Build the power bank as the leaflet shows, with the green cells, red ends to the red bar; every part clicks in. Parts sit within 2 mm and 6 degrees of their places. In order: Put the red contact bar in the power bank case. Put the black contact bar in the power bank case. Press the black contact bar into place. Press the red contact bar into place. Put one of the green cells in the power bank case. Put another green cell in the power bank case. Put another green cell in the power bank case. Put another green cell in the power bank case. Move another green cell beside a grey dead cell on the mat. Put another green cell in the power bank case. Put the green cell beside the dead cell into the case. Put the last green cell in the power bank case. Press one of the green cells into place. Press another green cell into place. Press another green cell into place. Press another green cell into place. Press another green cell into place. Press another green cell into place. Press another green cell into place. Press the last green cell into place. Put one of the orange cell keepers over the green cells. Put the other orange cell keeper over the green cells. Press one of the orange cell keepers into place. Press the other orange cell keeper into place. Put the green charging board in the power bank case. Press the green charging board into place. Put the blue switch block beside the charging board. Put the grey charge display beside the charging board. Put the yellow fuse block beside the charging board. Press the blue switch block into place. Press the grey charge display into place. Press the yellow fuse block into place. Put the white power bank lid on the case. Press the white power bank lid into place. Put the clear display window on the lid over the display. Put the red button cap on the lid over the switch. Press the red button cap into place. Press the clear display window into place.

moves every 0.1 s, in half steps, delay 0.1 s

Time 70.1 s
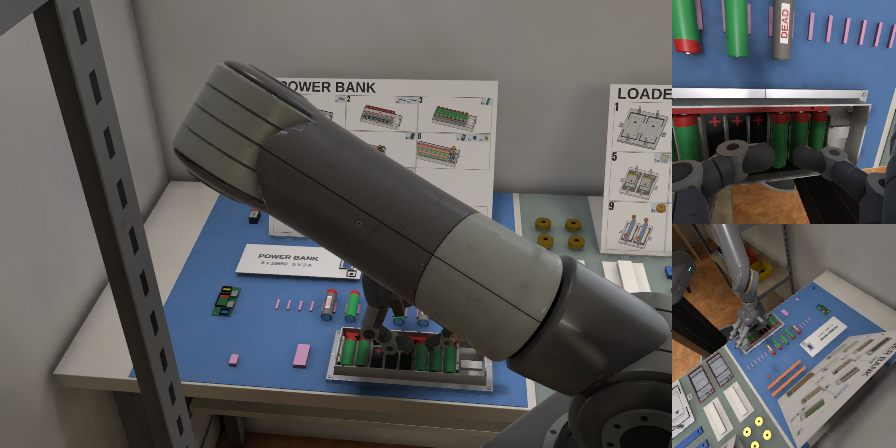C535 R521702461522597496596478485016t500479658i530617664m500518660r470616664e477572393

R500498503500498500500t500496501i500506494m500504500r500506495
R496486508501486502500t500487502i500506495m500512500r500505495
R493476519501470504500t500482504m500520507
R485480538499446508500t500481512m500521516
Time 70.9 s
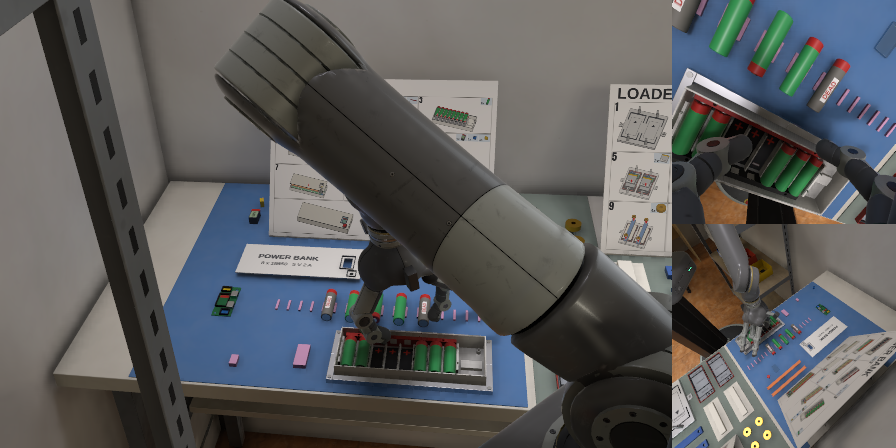C535 R516698475512599506585487550071t500452675i530625657m500546677r470624657e492558405

R475496566491408511500e564492566
R478498561491416508500t500501499
R480498551491430505500
R486498536493450504500
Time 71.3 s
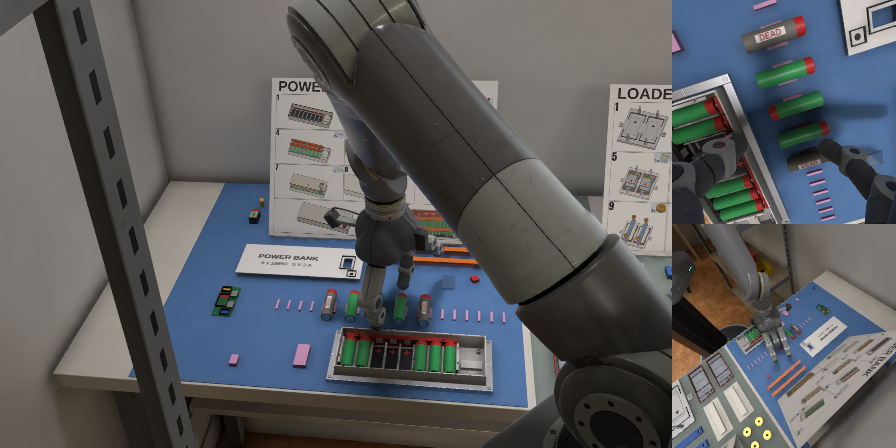C535 R510697489502600503536496593074t500450676i530625657m500547678r470624657e504559418

R492500522495468504500
R496500511498486501500
hold
R499500498500500500500
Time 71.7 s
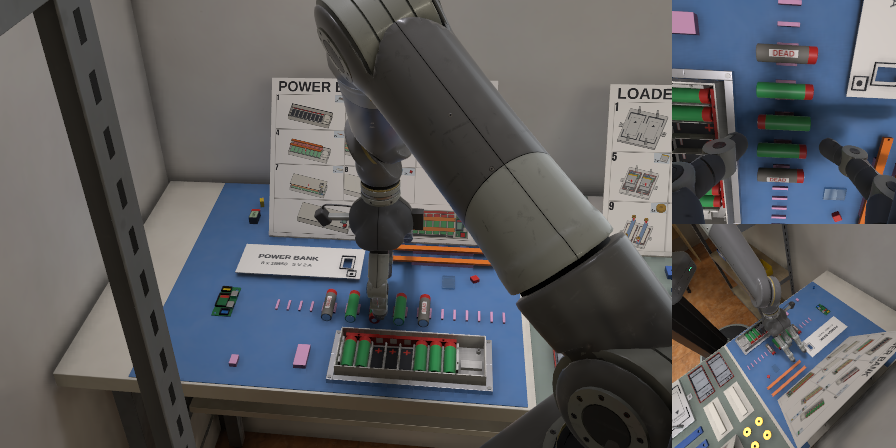C535 R508697493500600500515500599074t500450676i530625657m500547678r470624657e506560421

R502500499
hold
R500502500
R494512502
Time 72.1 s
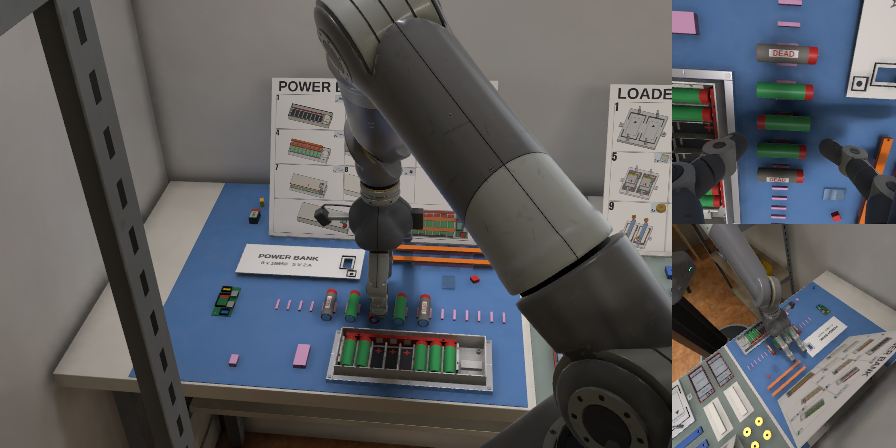C535 R508697493500600500515500599074t500450676i530625657m500547678r470624657e506560421

R490524503
R487528503
R488526502
R494520502
